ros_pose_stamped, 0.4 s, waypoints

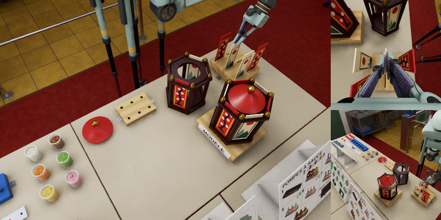R 649 30 218, -16 -50 -85, -96 29 1, 4. Base. Camera 893 -842 902, -33 44 -84, 78 62 2
pose: {position: {x: 0.6494, y: 0.0297, z: 0.2178}, orientation: {x: 0.574, y: -0.772, z: 0.160, w: 0.223}}
gripper: {position: 0.0036}
base: {forward: 0.0000, left: 0.0000, turn_left: 0.000}

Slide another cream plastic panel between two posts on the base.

pose: {position: {x: 0.6492, y: 0.0242, z: 0.2917}, orientation: {x: 0.574, y: -0.772, z: 0.160, w: 0.223}}
gripper: {position: 0.0000}
base: {forward: 0.0000, left: -0.0002, turn_left: 0.000}
